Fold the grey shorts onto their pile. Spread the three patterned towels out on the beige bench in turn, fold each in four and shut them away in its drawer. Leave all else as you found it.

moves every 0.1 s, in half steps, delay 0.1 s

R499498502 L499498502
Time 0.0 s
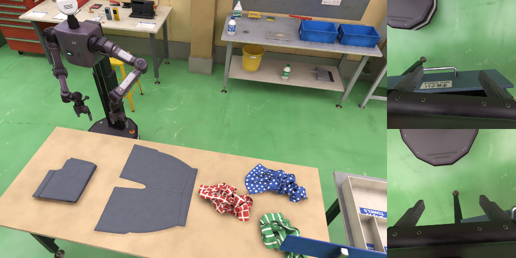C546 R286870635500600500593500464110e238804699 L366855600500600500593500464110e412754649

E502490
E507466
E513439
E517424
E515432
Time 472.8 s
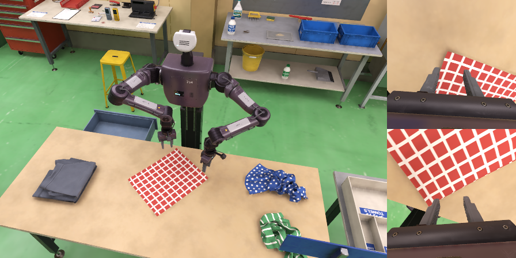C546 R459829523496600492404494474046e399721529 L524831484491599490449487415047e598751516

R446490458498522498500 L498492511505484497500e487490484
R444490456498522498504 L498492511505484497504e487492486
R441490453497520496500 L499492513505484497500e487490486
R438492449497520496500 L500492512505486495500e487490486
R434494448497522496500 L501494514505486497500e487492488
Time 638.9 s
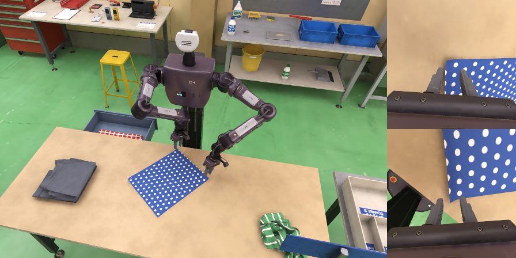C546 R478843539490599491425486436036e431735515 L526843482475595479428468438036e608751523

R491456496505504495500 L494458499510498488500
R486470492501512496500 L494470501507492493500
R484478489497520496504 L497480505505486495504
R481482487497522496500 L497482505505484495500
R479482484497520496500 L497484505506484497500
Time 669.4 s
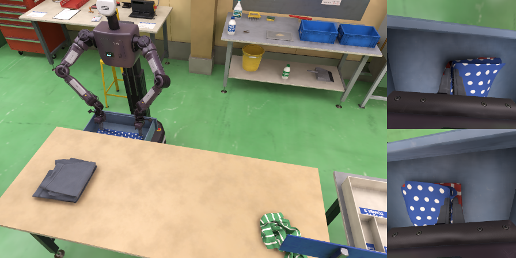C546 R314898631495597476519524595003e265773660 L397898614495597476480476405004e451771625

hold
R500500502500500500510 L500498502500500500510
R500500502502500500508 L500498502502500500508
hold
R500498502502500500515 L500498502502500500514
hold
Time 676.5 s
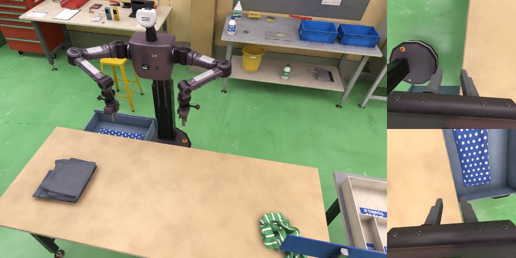C546 R376813569499600495533505594034e326720615 L496813560499600495476495403035e561728598

B518551504
B517546504
B515541503
B512535502
B510528502
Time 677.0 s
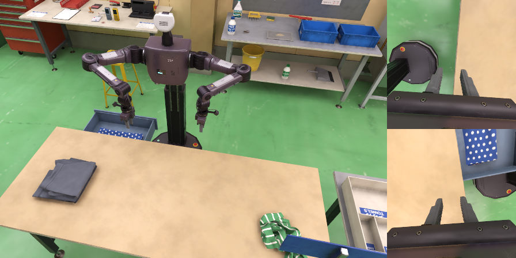C546 R402813555499600495531505595034e349720602 L522813547499600495477495403035e585728587

B507522502
B505514501
B502507500
B502503500
B503506501
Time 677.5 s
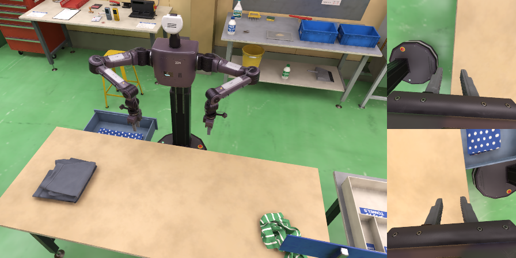C546 R411813550499600495531505595034e356720598 L531813543499600495477495403035e592728584

B506512502
B509519503
B512525503
B515531504
B517536505
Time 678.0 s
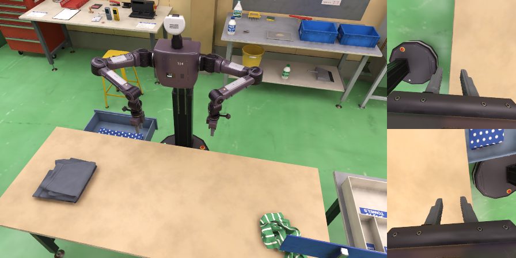C546 R418813545499600494530505595034e364720591 L538813539500600495478495403035e600728580

B519540506
B521545507
B523549507
B525552507
B526555508
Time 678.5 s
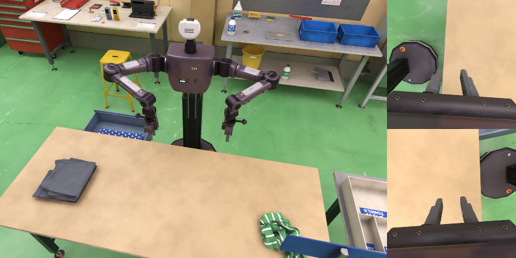C546 R445813528499600494528505596034e393720571 L565813525500600495480495402035e629728566

B528559509
B529561509
B530562509
B530563509
B530564509
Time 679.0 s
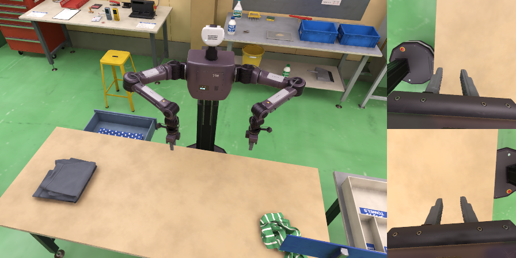C546 R477813509500600495525505597034e420720552 L597813509500600495484495402035e656728554

B530565509
B530564509
B529562509
B529561509
B528559509
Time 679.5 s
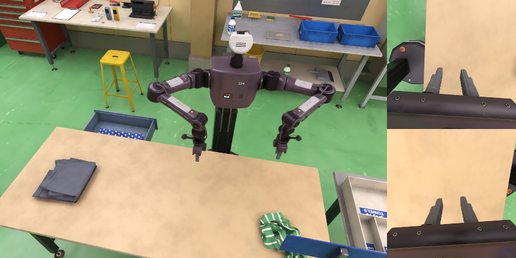C546 R515813487500600495521505598034e456720529 L635813492500600495487495401035e692728539

B526556508
B524552508
B523548507
B522545506
B519540505
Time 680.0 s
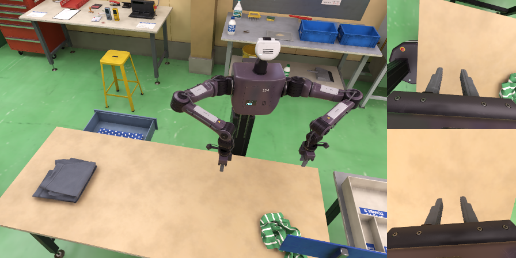C546 R548813470500600495518505598034e488720510 L669813479500600495490495401035e724728528

B517535505
B514530505
B512525504
B509519503
B506513502
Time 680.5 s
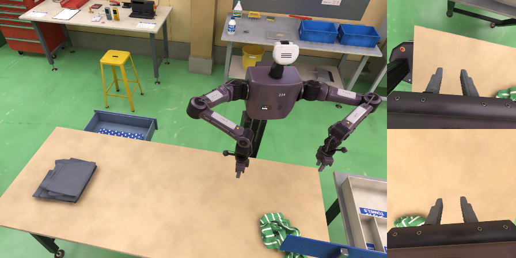C546 R569813460500600495517505598034e508720499 L689813471500600495492495400035e743728521

B503507501
hold
hold
hold
hold
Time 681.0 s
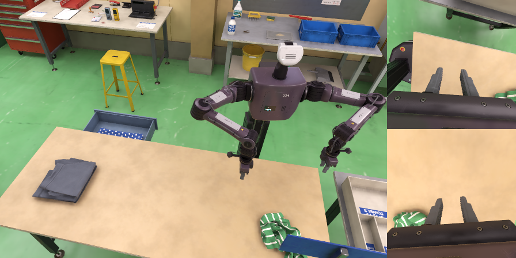C546 R572813459500600494516505599034e512720497 L692813470500600495492495400035e747728519

hold
R520502494498510500503
R536504486496522498504
R542508480496526498500
R542510478496526498506
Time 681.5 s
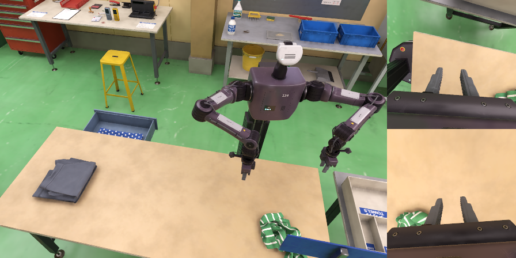C546 R578814456500600493527507596034e517721492 L693813470500600495492495400035e747728519

R542510476496526500500
R542512476496526500500
R542514474496524498500
R542514472496524498500
R542516472496526498500
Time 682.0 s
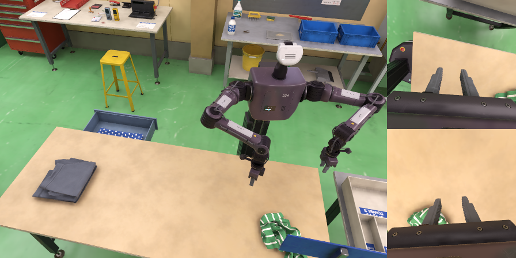C546 R589817450499600490547509588040e526724485 L693813470500600495492495400035e747728519

R544518472494526498503e554508472
R544518470494526498500e554508474
R544518468496526498500e556516477
R544522466496526498500e552524480
R544524466496526496500
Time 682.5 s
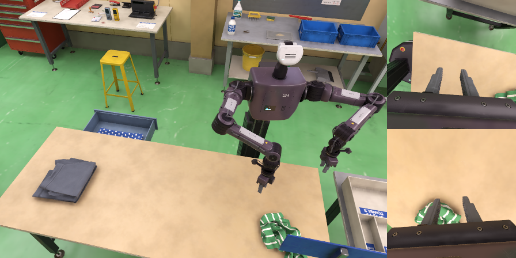C546 R602823441497599487568511572043e541727478 L693813470500600495492495400035e747728519

R546524462496526496500
R546526458496526496500
R546532458496526496500
R546534454496526496500
R548534452496526496500
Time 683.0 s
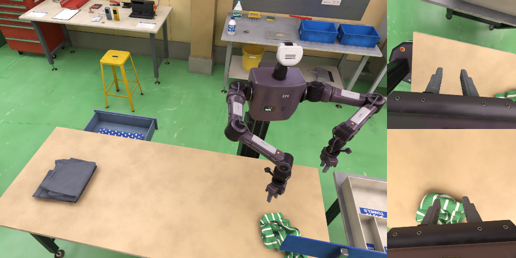C546 R615831429497599485584511552043e557735474 L693813470500600495492495400035e747728520

R544532454496524496500
R526520474496514498500
R506506494
hold
hold
